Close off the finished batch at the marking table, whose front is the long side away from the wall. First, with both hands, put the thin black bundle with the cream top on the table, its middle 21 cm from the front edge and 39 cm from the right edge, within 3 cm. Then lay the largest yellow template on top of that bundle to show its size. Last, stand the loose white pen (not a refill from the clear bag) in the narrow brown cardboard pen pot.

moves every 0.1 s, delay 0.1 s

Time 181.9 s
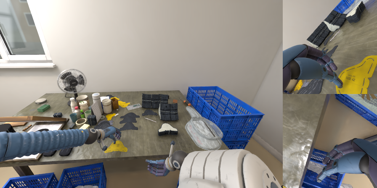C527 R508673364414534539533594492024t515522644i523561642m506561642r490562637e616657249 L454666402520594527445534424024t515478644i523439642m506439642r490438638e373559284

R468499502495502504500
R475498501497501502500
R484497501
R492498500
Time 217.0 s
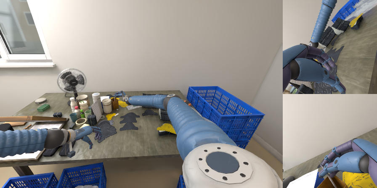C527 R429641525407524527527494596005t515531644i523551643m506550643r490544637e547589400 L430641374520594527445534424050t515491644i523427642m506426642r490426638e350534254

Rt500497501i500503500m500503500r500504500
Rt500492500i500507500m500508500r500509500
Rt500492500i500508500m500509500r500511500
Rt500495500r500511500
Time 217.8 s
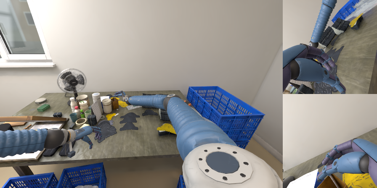C527 R429641525407524527527494596022t515523645i523560642m506560642r490560637e547589400 L430641374520594527445534424050t515491644i523427642m506426642r490426638e350534254

R500489497t500491499i500509500m500509499r500509500
R502482496t500489499i500510500m500511499r500511500
R505478495t500499500i500501500m500501500r500501500
R514476493t500498500i500501500m500501500r500501500
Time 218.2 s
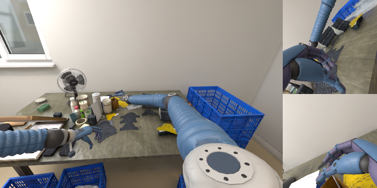C527 R430637525407524528527494596042t515514644i523570642m506571642r489571637e550585401 L430641374520594527445534424050t515491644i523427642m506426642r490426638e350534254

R522476490t500496499i500503500m500502500r500503500
R532478487t500492499i500508500m500508500r500508500
R538481485t500490499i500509500m500509500r500509500
R543482484
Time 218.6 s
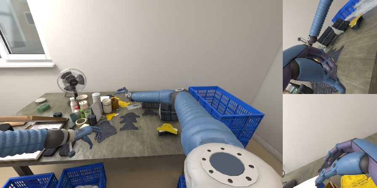C527 R441629521407524528527494596049t515510644i523574642m506574642r489575637e566577399 L430641374520594527445534424050t515491644i523427642m506426642r490426638e350534254

R543483483
R539485484
R532487486
R523490490
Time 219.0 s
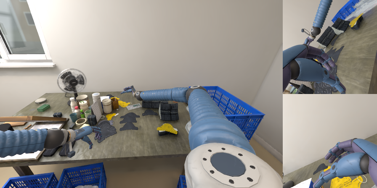C527 R458624515407524528528494596060t514503643i523579642m506579642r489579637e583572395 L430641374520594527445534424050t515491644i523427642m506426642r490426638e350534254

R515493493
R507495495
hold
hold
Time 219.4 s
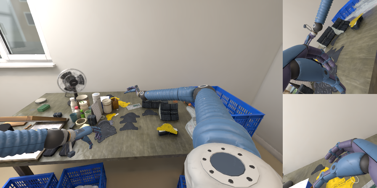C527 R464622513407524528527494596060t514503643i523579642m506579642r489579637e587571393 L430641374520594527445534424050t515491644i523427642m506426642r490426638e350534254

hold
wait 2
R498497498
R497497498
hold
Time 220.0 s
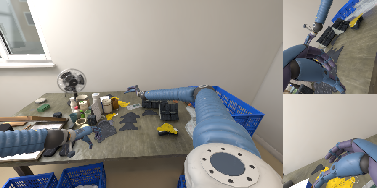C527 R463622513407524527527494596060t514503643i523579642m506579642r489579637e587571393 L430641374520594527445534424050t515491644i523427642m506426642r490426638e350534254

hold
hold
hold
hold
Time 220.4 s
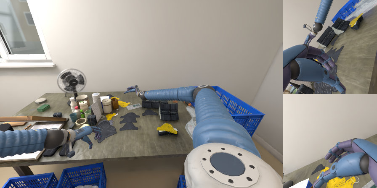C527 R463622513407524527527494596060t514503643i523579642m506579642r489579637e587571393 L430641374520594527445534424050t515491644i523427642m506426642r490426638e350534254

hold
hold
hold
hold
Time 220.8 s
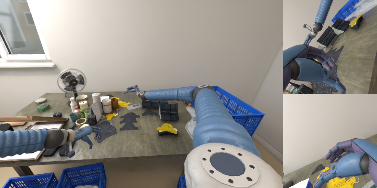C527 R463622513407524527527494596060t514503643i523579642m506579642r489579637e587571393 L430641374520594527445534424050t515491644i523427642m506426642r490426638e350534254

done
